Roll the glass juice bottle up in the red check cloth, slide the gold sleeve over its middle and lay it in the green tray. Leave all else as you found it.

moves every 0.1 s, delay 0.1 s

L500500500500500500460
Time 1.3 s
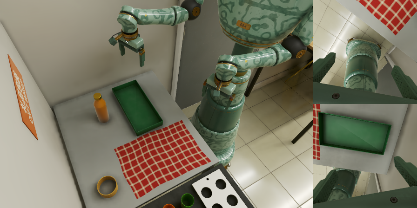C553 R480684459501600500422501563110e544637491 L574706415501600500422500563110e642646438

R498501502503499502500 L500499497499500501460
R495503504508496504500 L500498493497501502460
R490505507515493508500 L500497487495501504460
R484506510521490512500 L499496480493502505463
R478504511524487516500 L499495477491503506500
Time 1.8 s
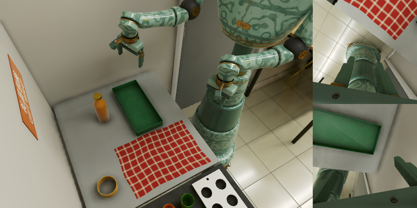C553 R476686462491598517418483555110e543637490 L574705411496600494423501564032e644646437

R473500512525485518500 L498493476490503507500
R469494512526483519500 L498492477491504507500
R466489511526482520500e490499507 L498491478491504507500
R465484507524481520500 L498491480492505507500
R464481504523480520500 L498490481492505507500
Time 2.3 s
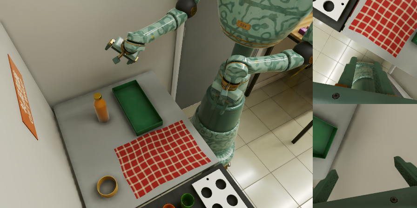C553 R459684468449570550423437509110e539635490 L573701398483596478427503569032e651646430

R464477500523480519500 L498489482492505507500
R464473496524479518500 L498489483493506507500
R465471492524478517500 L497488484493506507500
R466470488525478516500 L497488485493506506500
R467468485526478515500 L498487486494506506500
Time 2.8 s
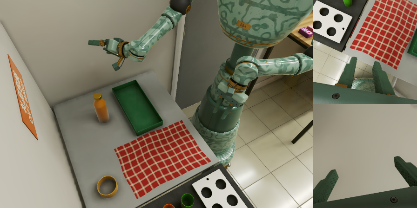C553 R439670466413523543456425451110e532634494 L571695388467589467435504576032e659645423

R469467482527479515500 L498487487495506506500
R471467479527480514500 L498487488495506506500
R473467476528480512500 L498488489496506506500e512493486
R476465473529481511500 L498487489497506506500
R477464471531483511500 L499487489497506505500
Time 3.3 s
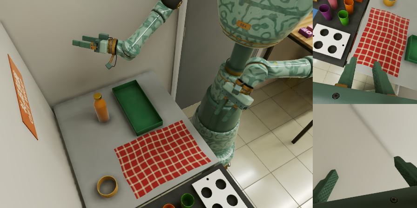C553 R423652454401485507500458409110e523629497 L570688381454581464444505583032e665642417

R479465469532484511500 L499487489497505505500
R482464466532485511500 L498487489498505505500
R486463464532487512500 L498488489500504504500
R489461462532488513500 L499489488501503503500
R494461460532489513500 L500489487501503503500
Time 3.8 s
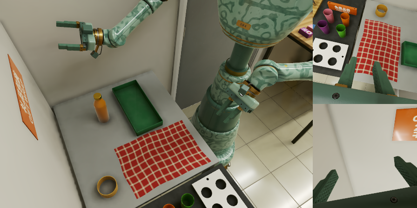C553 R413633435410473466529521406110e513620499 L569681375444576466451503587032e670639410

R499460457532489514500 L500489486502502503500
R506460456531489516500 L499490486503501502500
R512462455531489517500 L498490485504500501500
R517466455531490518500 L498491485504500501500
R522471456530491519500 L499491486504499500500
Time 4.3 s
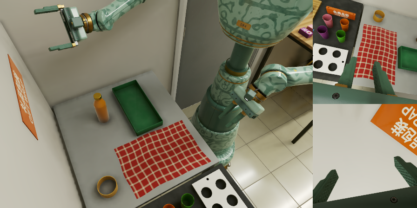C553 R415613412427480434529577444110e506610498 L568675366440575472453496588032e670634403

R527477458530491519500 L498491486505499499500
R530485460530491518500 L498492486505499499500
R530496465530493518500 L497491486505498498500
R529507470531495517500 L497491487505498498500
R527520477532497515500 L497491487504499497500
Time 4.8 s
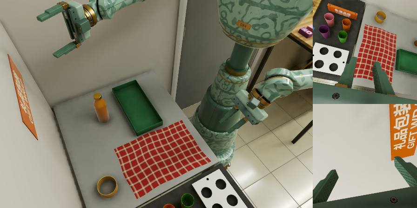C553 R430606389442501418501600501110e507607491 L567671359443579478451489586032e666630397

R526529482533499514500 L497491487504499496500
R525538490533502512500 L498491489503498496500
R524545498534505511500 L498490489502498496500
R524549505534507511500 L498490489502499495500
R525551512534510510500 L499490489502499494500
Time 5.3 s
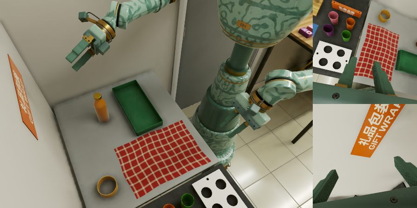C553 R444626383436537432479576561110e518612481 L565666352449584481448487584032e659625392

R527547519533512511500 L499490489500499494500
R530544526532514512500 L500490488499499493500
R536536529529515514500 L501489488499499493500
R543528531528516517500 L501488488498499493500
R542516527523514518500 L502489489497499493500
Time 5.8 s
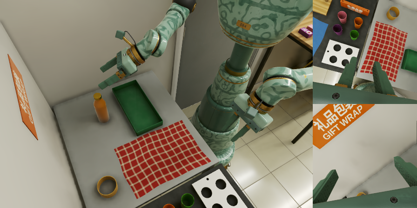C553 R461649396414547478487523597110e534622475 L565660345460590480445494583032e652619387

R537507520517510516500 L502490491498499494500
R524502513510506511500 L502494495499500496500
R510500505
R502500501501501501500 L500499500
hold
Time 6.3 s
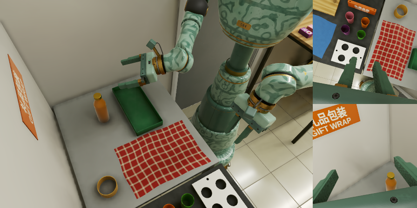C553 R474652403405530498498499600110e547626473 L565657342467592478444500583032e647615385

hold
B501502498
B505507492
B509513483
B514518475
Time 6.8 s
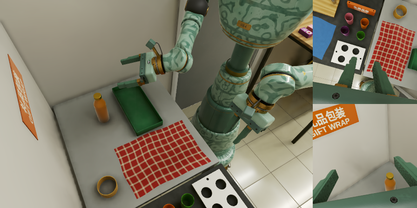C553 R474652404405530500500499600110e547626472 L564657341467592478446500584032e647615383

L500501497 B518523468
R500501498 B520527464
B523530460
B524531458
B524532457
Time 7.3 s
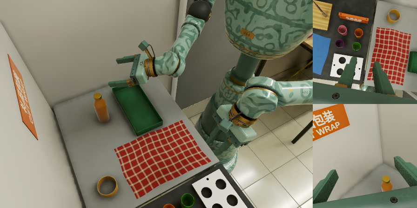C553 R467652406406530513514499599110e549626465 L547657331464592483458500591032e637615364

B523530459
B521528462
B519525467
B515520473
B511515480
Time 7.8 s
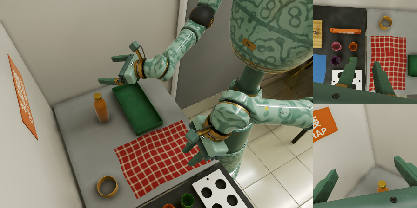C553 R460652409409530527528499596110e550626456 L529657323462592489471500596032e621615343

B507509488
hold
B500501499
hold
B501502498
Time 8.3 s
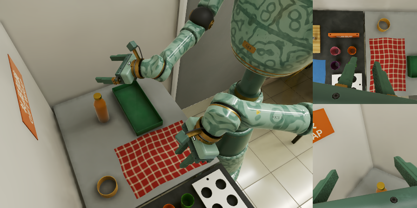C553 R459652411410530530531499595110e550626453 L525657323462592490475500597032e617615338

B502503496
B503504495
B503504495
B504505494
B504505493
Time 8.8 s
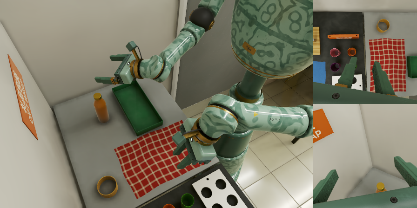C553 R458652411410530531532499595110e550626452 L523657322462592490476500597032e615615336

B504506492
B504506492
B505507491
B505507490
B506508490
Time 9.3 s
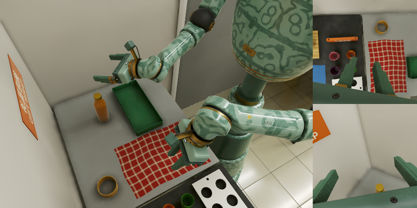C553 R457652412411530534536499593110e550626450 L518657321462592492479500598032e611615332

B506508490
B506508489
B506508489
B506509489
B506509489
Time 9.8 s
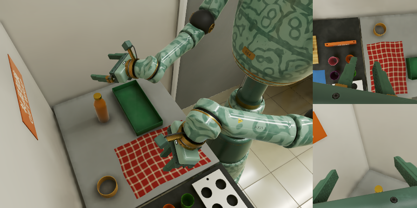C553 R455652414413530538539499592110e549626448 L513657320461592493483500599032e606615327

B506508488
B506508489
B506508489
B506508489
B506508490
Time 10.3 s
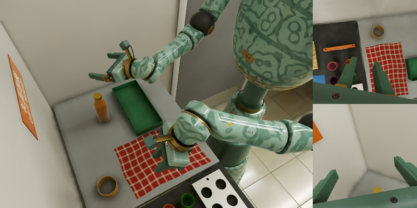C553 R453652415414530542543499590110e549626445 L507657319461592495488500599032e601615322

B505508491
B505507491
B505507491
B504506492
B504505493
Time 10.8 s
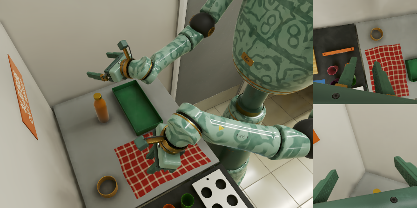C553 R452652416416530545547499588110e549626443 L502657318461592496491500600032e596615318

B503505493
B503505494
B503504495
B502503496
B501502497
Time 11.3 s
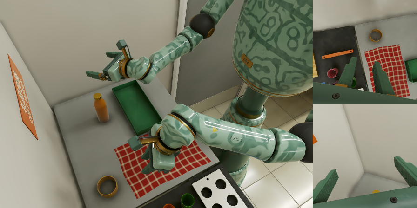C553 R451652417417530547549499587110e549626442 L499657318461592497494500600032e592615315

hold
B501500499
hold
hold
hold
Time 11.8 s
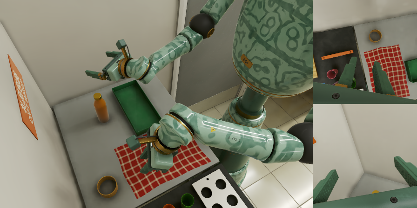C553 R451652418417530547549499587110e549626441 L498657318461592497494500600032e591615315

hold
hold
hold
hold
hold
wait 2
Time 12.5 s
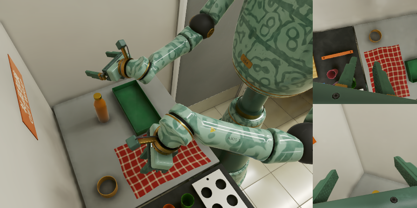C553 R451652418417530547549499587110e549626441 L498657318461592497494500600032e591615315

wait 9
R500498500 L500501500500500501500
R500492498499500500500 L497506499500501504500
R500486496 L495511498500502507500
R500490497499500500500 L497509499500502505500
hold
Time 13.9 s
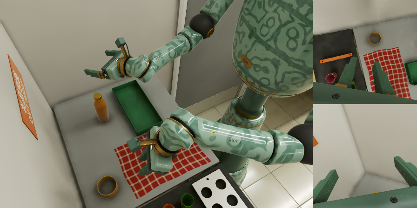C553 R451649417417531547549500587110e548626441 L497660318456590498496500600032e593617315

L500499500500500501500
hold
L501500501
hold
hold
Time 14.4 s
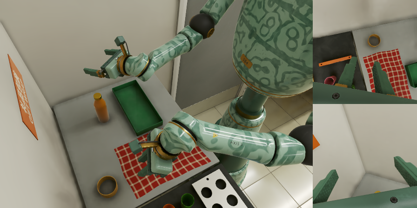C553 R451648417417531547549500587110e548625441 L497661318454589498496500600032e594618315

R501499501
R501499501 L501499501
hold
hold
hold
R501500500 L500501500
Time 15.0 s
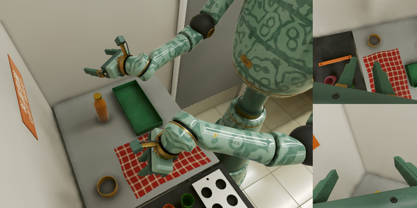C553 R451648417417531547549500587110e549626441 L497661318454589498496500600032e594618315

R501503500e500504500 L500503500e500504501
R500507500e500508500 L501507501e500508501
R500510501e500512500 L501511501e500512500
R500513500e500515501 L500513500e499515500
R500517500e500518501 L500517500e499518500
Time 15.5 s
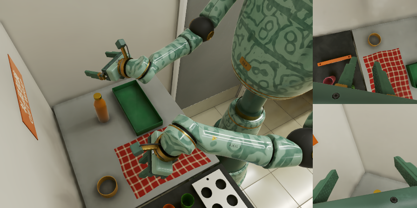C553 R451652417417531547549500587110e549629441 L497665318454589498496500600032e594621315

R500521500e500520500 L500520500e500521501
R501524500e500521500 L500523500e500522501
R501525500e500521500 L501525500e500523501
R500523501e500521500 L501523500e500522501
R500520501e500521500 L500520500e500521501
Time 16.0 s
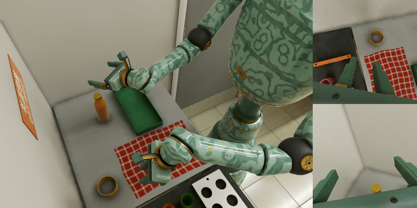C553 R451665417417531547549500587110e548640441 L497678318454589498496500600032e594633316

R501519500e500521500 L500519500e499520500
R501519500e500521500 L501519501e500520500
R500520500e500521500 L501520501e500521500
R500521500e500521500 L500520500e499521500
R500520500e500522500 L500519500e499521500
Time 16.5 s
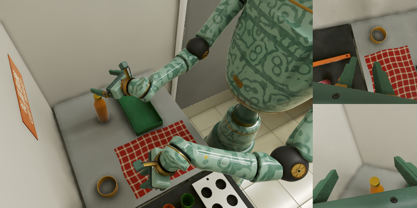C553 R451677417417531547549500587110e548651441 L497689318454589498496500600032e594645316

R500520500e500522501 L500520500e499521500
R501521501e500522501 L501522500e500521500
R501520501e500521501 L501521500e500521500
R500518500e500521500 L501518500e499520500
R500518500e500522500 L501518501e499520499
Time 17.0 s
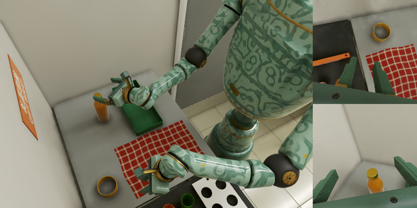C553 R451688417417531547549500587110e548663441 L497701318454589498496500600032e594656316

R501520500e500522500 L500520500e499521499
R501521501e500522500 L500520500e499521500
R500519501e500522500 L500519501e499521500
R500520500e500522500 L501520501e499521499
R501520500e500522500 L501520500e499521499
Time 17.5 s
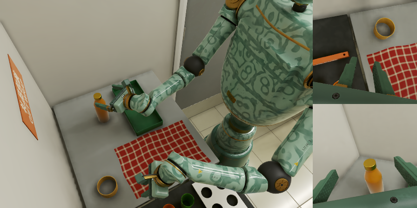C553 R451699417417531547549500587110e548675441 L497712318454589498496500600032e594668315

R501520500e500522501 L500520500e499521499
R500518500e500522501 L500518500e499520499
R500518500e500522500 L501518500e499520498
R501519500e500522500 L501519501e499521499
R501519500e500522501 L500519501e499521499
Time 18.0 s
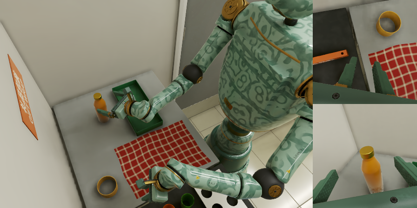C553 R451711417417531547549500587110e548688441 L497723318454589498496500600032e594680314

R500520501e500522501 L500519500e499520499
R500519501e500522500 L501519500e499520498
R500519500e500522500 L501519500e499521498
R500518500e499523500 L500519500e499521498
R501518500e500524501 L500519500e499521498
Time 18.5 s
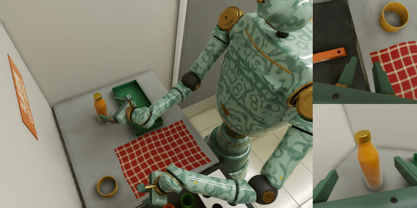C553 R451722417417531547549500587110e548700441 L497734318454589498496500600032e594692314

R501519500e500524501 L501518500e499521498
R500516500e499523500 L501515500e499520497
R500512501e499522500 L500513500e498519496
R500508501e500516500 L500509500e498513498
R501505500e500508500 L500504501e499506499
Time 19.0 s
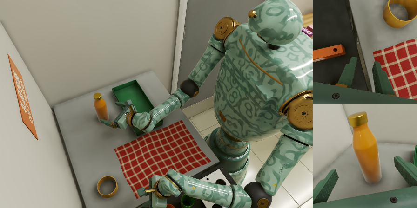C553 R451730417417531547549500587110e548713442 L497743318454589498496500600032e593703312

R501501500
hold
hold
hold
hold
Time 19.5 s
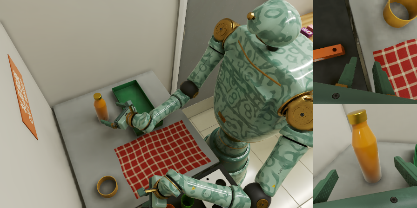C553 R451731417417531547549500587110e548715442 L497743318454589498496500600032e593705311

R488504511 L501500500
R476508521
R469511523
R469512520
R476508514
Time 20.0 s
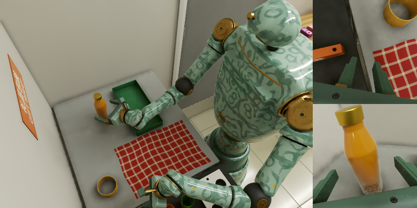C553 R440735425417531547549500587110e542712445 L497743318454589498496500600032e593705311

R485505509
R493503505
hold
hold
hold
R500500500500500500460
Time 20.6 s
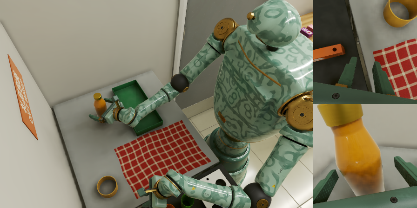C553 R434737428417531547549500587110e536708446 L497743318454589498496500600032e593705311

R500500500500500500460
R501499500500500500460
R501499500500500500460
R500500500500500500460
R500500500500500500490
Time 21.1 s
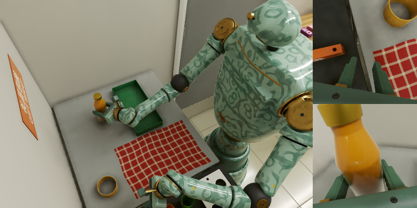C553 R434737428417531547549500587057e536708446 L497743318454589498496500600032e593705311

R500498500500500500490
R500487500500500500490
R501473500
R501466501
R501468501
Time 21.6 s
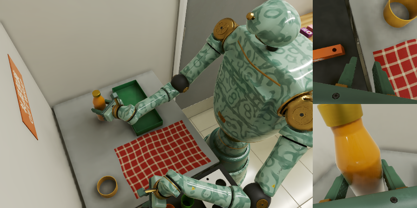C553 R434730428417532546549500587057e537709446 L497743318454589498496500600032e593705311

R501479500
hold
hold
hold
R505493495504490499500e504511517
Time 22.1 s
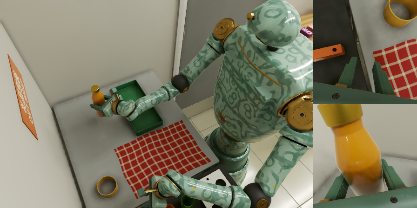C553 R434723428417531547549500587057e537709446 L497743318454589498496500600032e593705311

R509487489508479497500
R512486488510475497500
R513486488510476498500
R513487487509476498500
R513487487509475497500
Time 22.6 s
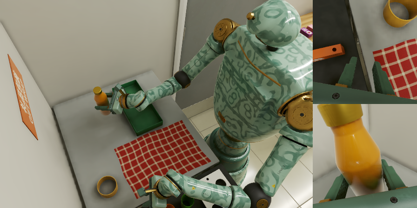C553 R439718422406531516512484598057e541717460 L497743318454589498496500600032e593705311

R514487487509476497500e495498536
R515487488510476497500
R515487487510475497500
R515488487509475497500
R518491486510476496500
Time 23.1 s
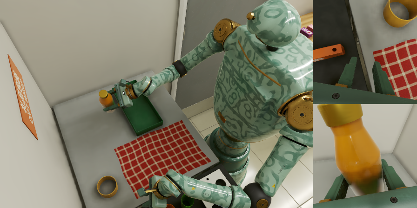C553 R447711415410537478465468588057e538716479 L497743318454589498496500600032e593705311

R520495485511477495500
R522498483513478494500
R524502482514479494500
R526506481515480493500e484482503
R528510480517481492500
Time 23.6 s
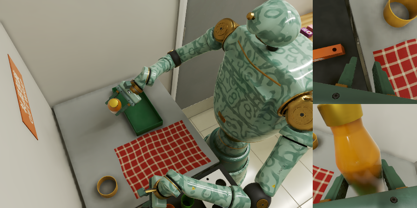C553 R459711406429555455430456556057e531707490 L497743318454589498496500600032e593705311

R529515479518483491500
R531518477519485491500
R532521476520486491500
R532523476521487491500
R533523477522487491500
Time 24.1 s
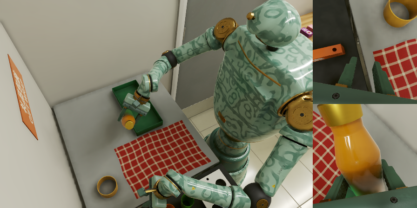C553 R475722393454580462411457516057e524701481 L497743318454589498496500600032e593705311

R533522477521488491500
R532522477521488491500
R532522478521487491500
R532521479521488491500
R533522478521488491500
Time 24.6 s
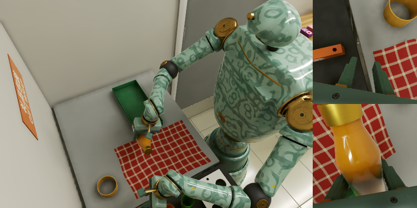C553 R493736381476597491406475478057e523697457 L497743318454589498496500600032e593705311

R531522478520488492500
R529523480519488492500
R521526486514492495500
R513529492508495497500
R505523497
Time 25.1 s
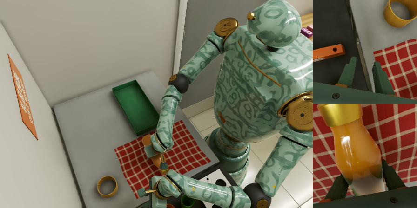C553 R507751371488597521411499455057e532692430 L497743318454589498496500600032e593705311

R501514500
R500506501
hold
hold
R500503501500500500527
